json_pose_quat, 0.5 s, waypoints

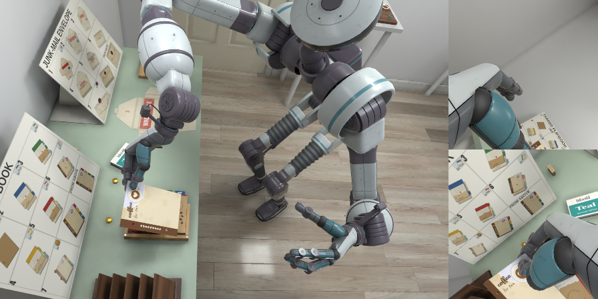R 813 90 981, 49 71 -51, 33 -69 -64, 0, tips 25 66 146, 29 81 156, 6 78 156. L 515 418 1033, 65 -76 8, -75 -65 -13, 119, tips 21 13 152, 30 -130 154, 6 -130 154. Base. Camera 928 509 1773, -41 -42 -81, -84 52 15
{"right": {"position": [0.813, 0.090, 0.981], "rotation": [0.388, -0.868, -0.054, -0.305], "gripper": 0.000, "thumb": [0.025, 0.066, 0.146], "index": [0.029, 0.081, 0.156], "middle": [0.006, 0.078, 0.156]}, "left": {"position": [0.515, 0.418, 1.033], "rotation": [0.262, 0.595, -0.326, 0.686], "gripper": 0.119, "thumb": [0.021, 0.013, 0.152], "index": [0.030, -0.130, 0.154], "middle": [0.006, -0.130, 0.154]}, "base": [0.000, 0.000, 0.000]}

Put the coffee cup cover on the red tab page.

{"right": {"position": [0.785, 0.030, 0.926], "rotation": [0.434, -0.890, 0.129, -0.057], "thumb": [0.025, 0.075, 0.141], "index": [0.029, 0.075, 0.155], "middle": [0.006, 0.072, 0.154]}}
